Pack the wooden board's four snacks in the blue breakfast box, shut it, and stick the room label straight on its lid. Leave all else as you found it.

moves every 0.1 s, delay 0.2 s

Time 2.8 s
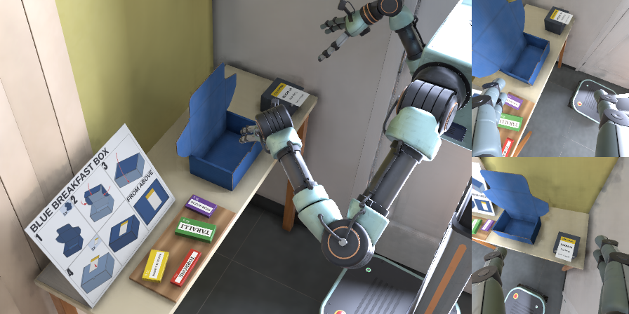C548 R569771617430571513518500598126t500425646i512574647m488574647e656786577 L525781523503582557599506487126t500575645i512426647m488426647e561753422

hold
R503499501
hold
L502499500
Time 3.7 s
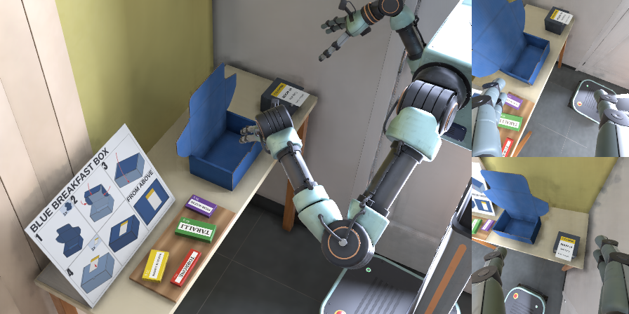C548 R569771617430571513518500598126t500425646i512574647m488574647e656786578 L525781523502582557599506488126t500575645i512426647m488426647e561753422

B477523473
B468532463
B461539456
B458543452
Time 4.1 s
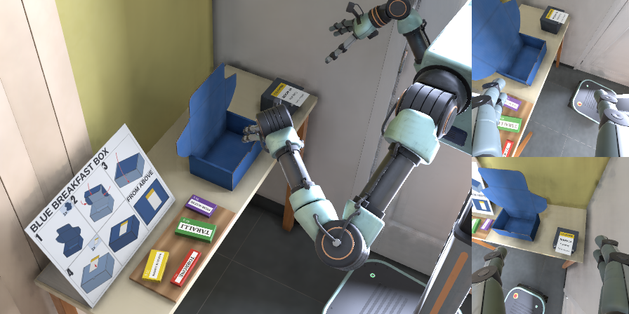C548 R577771614431571516524501597126t500425646i512574647m488574647e660786571 L528781522506582557598505482126t500575645i512426647m488426647e559752418

B459543452
B462540454
B468533462
B477524471
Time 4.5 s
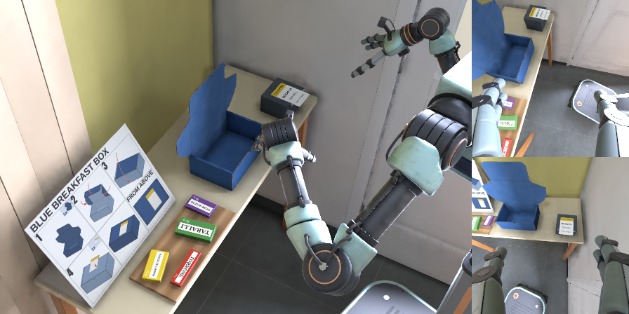C548 R596770595434570526537500593126t500425646i512574647m488574647e672786544 L534781511514582556595506468126t500575645i512426647m488426647e550753407

B486515482
hold
hold
hold
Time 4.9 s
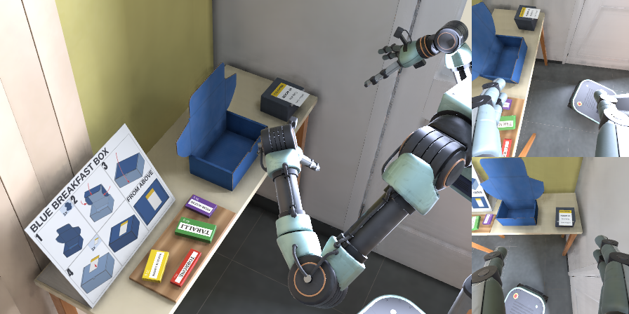C548 R604770586436570531544500590126t500425646i512574647m488574647e678786527 L536781507518582555592506462126t500575645i512426647m488426647e544754402

hold
hold
hold
hold
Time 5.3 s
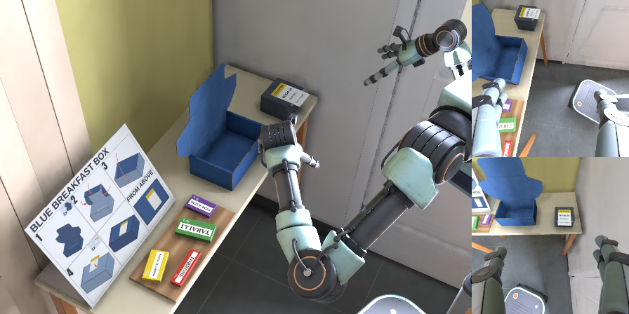C548 R604771589436571531544500590126t500425646i512574647m488574647e677786527 L536781509518582554592506462126t500575645i512426647m488426647e544753402

hold
hold
hold
R502500500 L502500499
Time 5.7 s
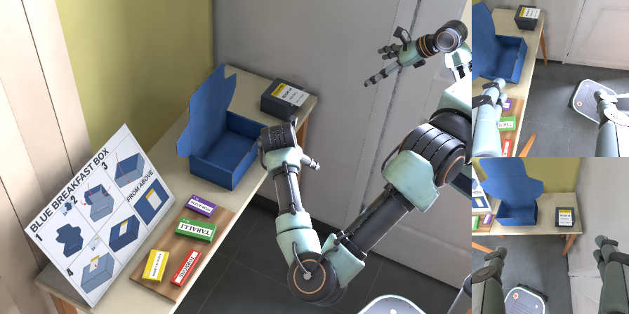C548 R604771587436571531544500590126t500425646i512574647m488574647e677786527 L536781508518582555592506462126t500575645i512426647m488426647e544753402

R502503499e500505500 L502503498e500505500
R502509498e499511500 L501509499e500512501
R501516499e498517500 L501516500e500519502
R501522500e500521499 L501521500e501523501
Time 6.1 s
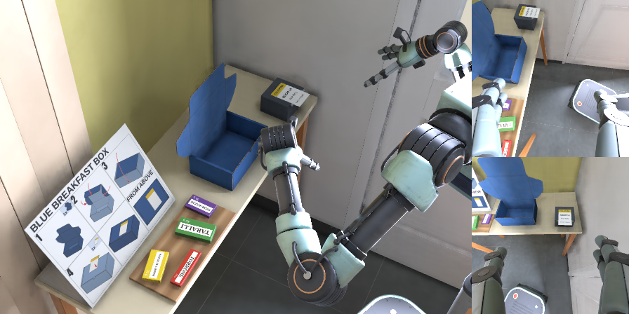C548 R604772587436571531544500590126t500425646i512574647m488574647e678786527 L536782508518582554592506462126t500575645i512426647m488426647e544753402

R501526501e502522498 L501525500e503526501
R501524500e502521498 L501524500e503525501
R502521499e501520499 L502521499e502523501
R502520499e500521500 L502520499e501522501
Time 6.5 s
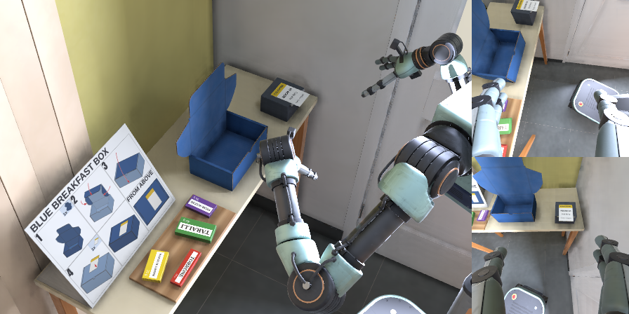C548 R604782588436571531544500590126t500425646i512574647m488574647e678795526 L536792508518582555592505462126t500575645i512426647m488426647e544763402

R501520500e500521501 L502520499e500522501
R501520500e500520501 L501520500e500522501
R501521500e500521500 L501520500e500522501
R501520500e500521500 L501519500e500521501
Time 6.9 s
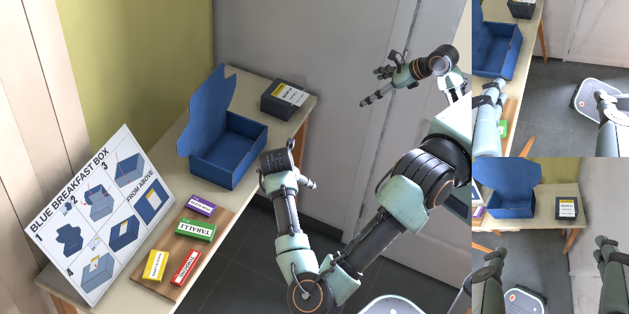C548 R604791587436571531544500590126t500425646i512574647m488574647e678804526 L536802508518582555592506462126t500575645i512426647m488426647e545772402

R502520500e499521501 L502519499e500521500
R502519499e499521501 L501519499e499521500
R501519499e499521501 L501520499e500522501
R501520500e499521500 L501520500e501522501
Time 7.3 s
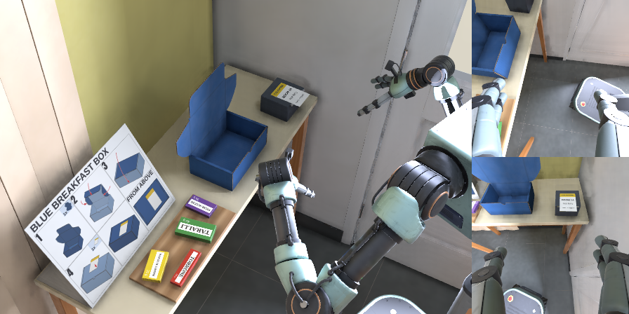C548 R604801587436571531544500590126t500425646i512574647m488574647e678813526 L536811508518582555592506462126t500575645i512426647m488426647e545781402

R501520500e500521501 L501519500e500522501
R501518500e499521502 L501518500e499520500
R501513500e496519505 L501513499e496516500
R501507500e496513504 L502507499e496510500
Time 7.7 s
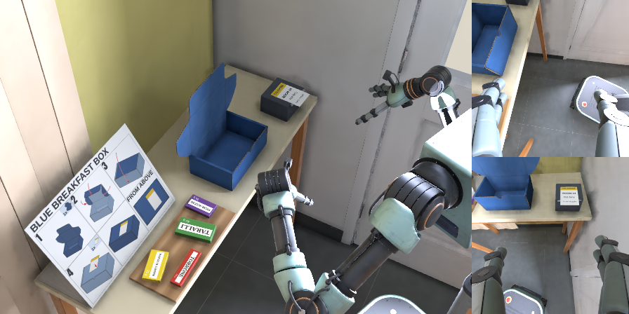C548 R604810587436571531544500590126t500425646i512574647m488574647e678822526 L536820508518582555592506462126t500575645i512426647m488426647e545790402

hold
R502500499
R502500499
hold
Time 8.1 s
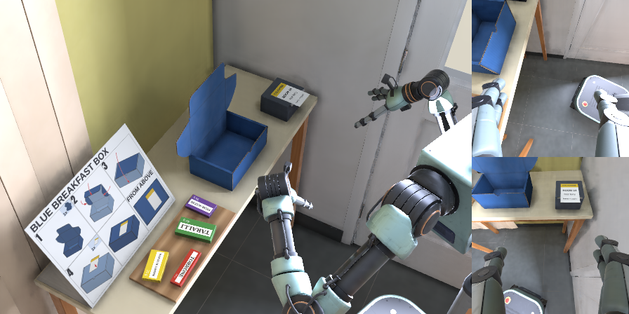C548 R604812588436571531544500590126t500425646i512574647m488574647e677828527 L536822508518582554592506462126t500575645i512426647m488426647e543795402

hold
Rt500507500i500493500m500493500 L494500497500494500500t500495500i500505500m500505500
Rt500512500i500488500m500488500 L486500494500488500500
Rt500511500i500489500m500489500 L482501491499484500500t500495500i500505500m500505500
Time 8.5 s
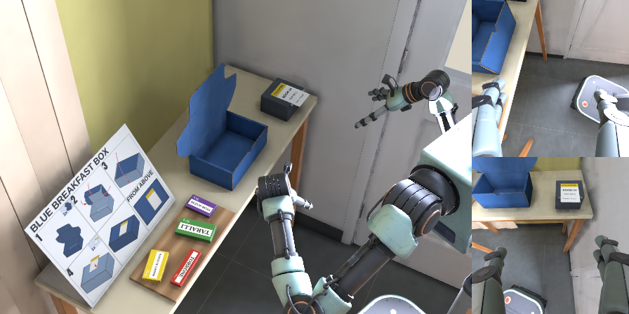C548 R604812587436571531544500590126t500425646i512573647m488573647e677827527 L536823508517582555593506462126t500575646i512426647m488426647e544794402

Rt500509499i500490499m500490499 L481501491499482500500t500496500i500504500m500504500
Rt500507500i500489500m500489500 L480500492499480500500t500496500i500504500m500504500
Rt500506500i500489500m500489500 L482500492499481499500i500504500m500504500
Rt500506500i500488500m500488500 L482501492499481499500i500501500m500501500
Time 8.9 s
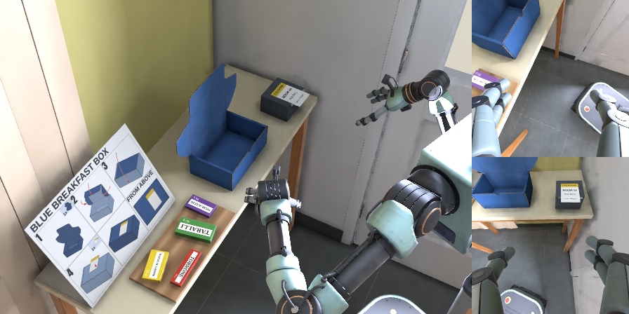C548 R604812587436571531544500590102t500439646i512559647m488559647e677827527 L527823505503583556599505487118t500568646i512433647m488433647e539779394

Rt500507500i500489500m500489500 L481501492499481500500t500489503i500509502m500509502
Rt500507500i500489500m500489500 L481500492499481500500t500498501i500502501m500502501
Rt500508500i500488500m500488500 L481500491499480499500t500490502i500509501m500509501
Rt500508500i500488500m500488500 L481501491499480499500t500501499i500499499m500499499
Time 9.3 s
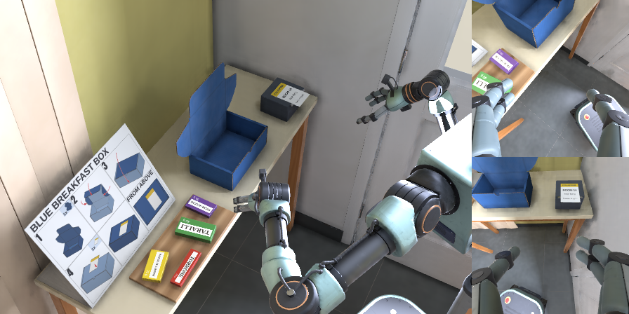C548 R604812587436571531544500590081t500447646i512545647m488545647e677827527 L518824502489584554599504515106t500562647i512439648m488439648e534764392

Rt500509500i500488500m500488500 L480501491499480499500t500505498i500496498m500496498
Rt500509500i500490500m500490500 L479501491499481499500t500507498
Rt500510500i500495500m500495500 L478502491499481499500
Rt500512500i500496500m500496500 L476503490499481499500i500498500m500498500
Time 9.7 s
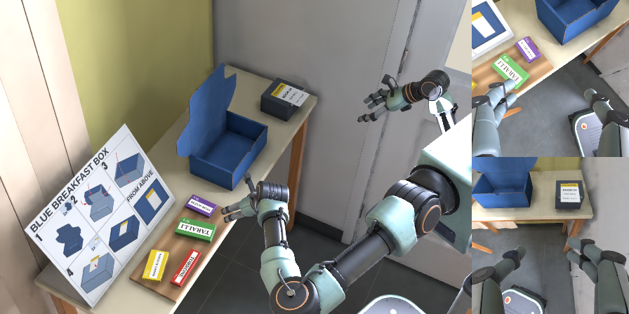C548 R604812587436571531544500590057t500457646i512531647m488531647e677827527 L509825498476585547590502543107t500563646i512439647m488439647e534765392

Rt500512500 L475504490499481500500
Rt500507498i500492498m500492498 L473505489499480500500
Rt500503500i500499500m500499500 L469506488500480500500
Rt500502500 L463508486500481500500
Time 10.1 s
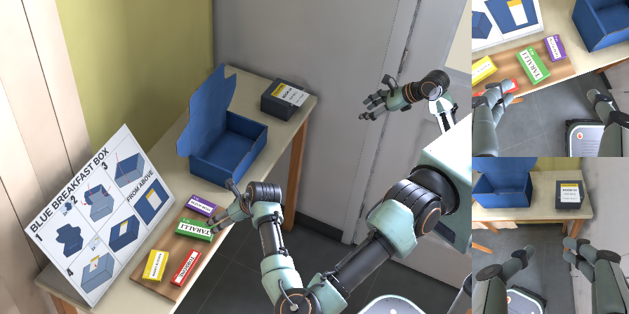C548 R604812587436571531544500590039t500470646i512526647m488526647e677827527 L498827494465586538575501566112t500565646i512436647m488436647e538778394

L459511484500481501500
L457514483500482502500
L454516482500485502500
L453518481500487503500
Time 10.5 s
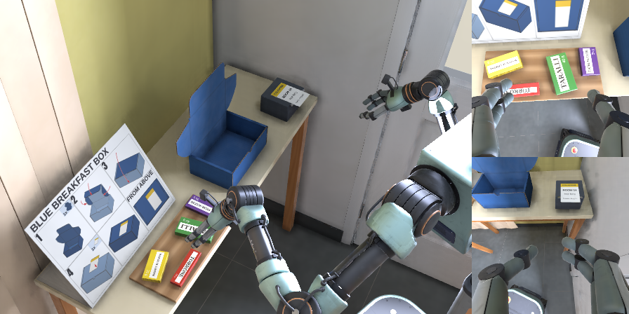C548 R604812587436571531544500590035t500473646i512525647m488525647e677827527 L481831487456586527553501585112t500565646i512436647m488436647e540788400

L454519482499488504500
L453520482499489505500
L455521483499490504500
L465521487498492504500
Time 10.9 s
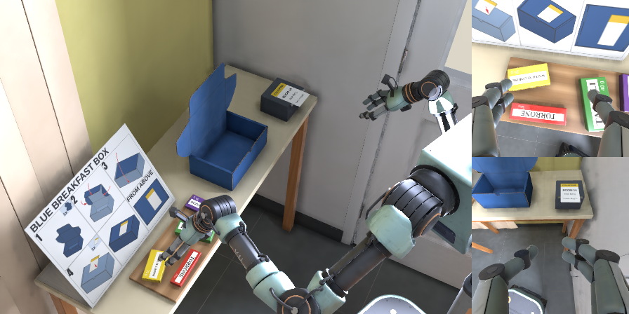C548 R604812587436571531544500590035t500473646i512525647m488525647e677827527 L460840479449584517535503593112t500565646i512436647m488436647e541796407

L476521491498495504500
L488513495
hold
hold
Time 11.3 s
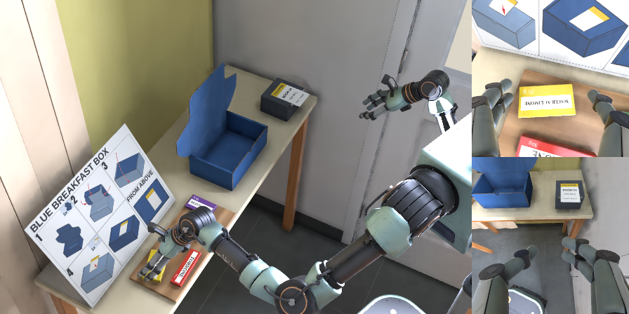C548 R604812587436571531544500590035t500473646i512525647m488525647e677827527 L446850474444583510526506596112t500565646i512436647m488436647e541802418

hold
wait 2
L501498500
hold
hold
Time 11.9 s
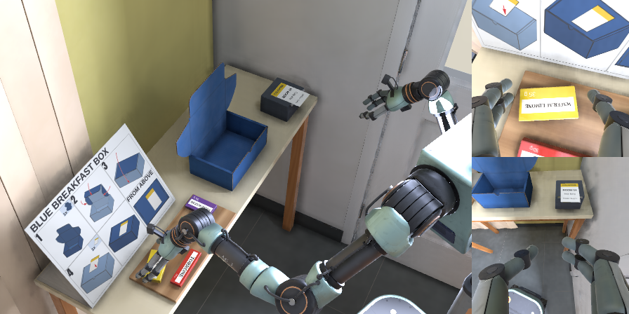C548 R604812587436571531544500590035t500473646i512525647m488525647e677827527 L445850474444582510526506596112t500565646i512436647m488436647e541802419

L505498496500499500500
L508498493500498500500
L507498495
hold
hold
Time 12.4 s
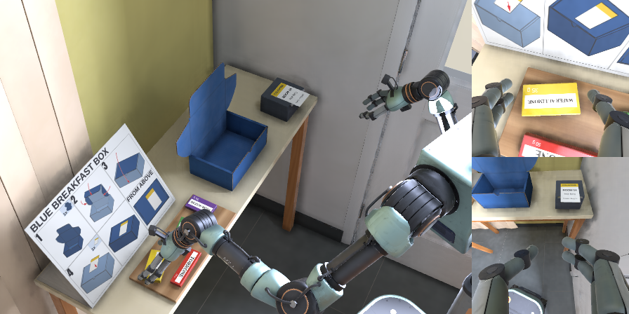C548 R604812587436571531544500590035t500473646i512525647m488525647e677827527 L447849472443582509524506597112t500565646i512436647m488436647e541802416

hold
L501507501t500491500i500508500m500508500
L501514501t500488500i500512500m500512500
L501513501t500492500i500502500m500502500
